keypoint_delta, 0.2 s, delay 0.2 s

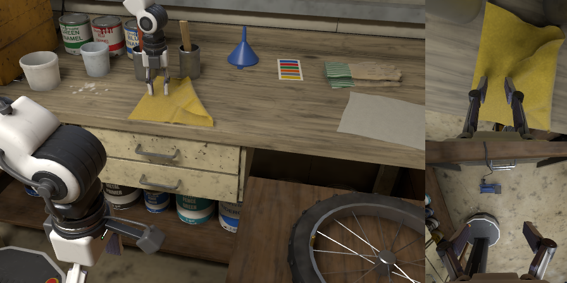R -162 500 340, 0 100 0, -22 0 -98, 96. L -165 596 1082, 0 100 0, 100 0 2, 33. Camera 619, 0 59 81, 100 0 0

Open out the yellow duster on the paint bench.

R500500500500499500500500500 L500510500501501500501501500
